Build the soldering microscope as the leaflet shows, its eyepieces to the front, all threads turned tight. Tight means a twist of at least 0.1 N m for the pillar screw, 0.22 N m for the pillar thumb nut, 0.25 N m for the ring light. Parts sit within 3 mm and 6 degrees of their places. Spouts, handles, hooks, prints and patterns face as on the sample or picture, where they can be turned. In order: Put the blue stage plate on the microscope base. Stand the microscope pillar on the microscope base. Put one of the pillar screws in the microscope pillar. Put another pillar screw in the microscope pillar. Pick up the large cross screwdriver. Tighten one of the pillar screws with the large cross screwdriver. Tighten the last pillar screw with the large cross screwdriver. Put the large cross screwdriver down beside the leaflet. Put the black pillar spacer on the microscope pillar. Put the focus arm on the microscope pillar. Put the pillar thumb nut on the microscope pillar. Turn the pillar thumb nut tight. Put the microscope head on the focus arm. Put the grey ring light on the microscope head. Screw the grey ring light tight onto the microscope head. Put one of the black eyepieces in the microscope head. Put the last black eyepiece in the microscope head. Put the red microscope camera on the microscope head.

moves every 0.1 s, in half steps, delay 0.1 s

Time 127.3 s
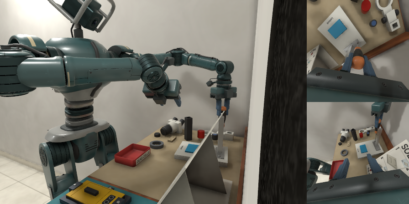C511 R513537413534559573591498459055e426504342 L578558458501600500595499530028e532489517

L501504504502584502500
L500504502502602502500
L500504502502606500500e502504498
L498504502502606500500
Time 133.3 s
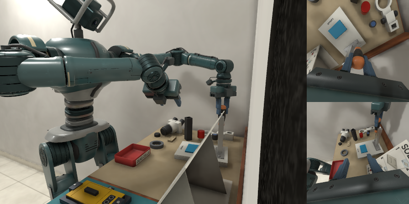C511 R513537413534559573591498459055e426504342 L578557459501600500595499530028e532489517

L500512500
L500510502500500500500
L498504502502508500500
L498504502500544500500
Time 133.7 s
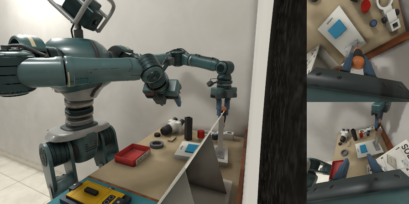C511 R513537413534559573591498459055e426504342 L578559458500600499596500529028e532490517

L498504502500582500500
L500504502502602500500e500498498
L500504502502606500500
L500504502502606500500
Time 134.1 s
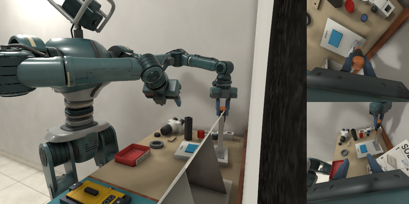C511 R513537413534559573591498459055e426504342 L578559458500600499598499480028e532490518

L500504502502606500500
L500504502502608500500e500504500
L500504502500608500500
L500504502500608500500e500500500
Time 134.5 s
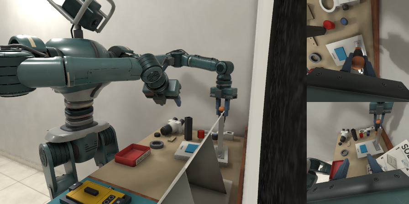C511 R513537413534559573591498459055e426504342 L577559458500600499555499417028e532491518

L500504502500608498500
L500504500502608498500
L500504500500606498500
L502504500500608498500e500500500
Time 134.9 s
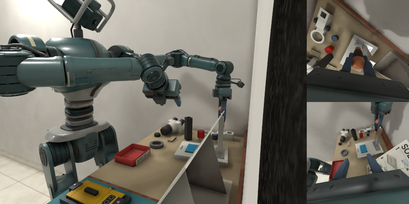C511 R513537413534559573591498459055e426504342 L577559458500600499480499402028e532492518

L502504502500608500500
L502504500500608498500
L500504500500606498500e499502504
L500504500500606498500
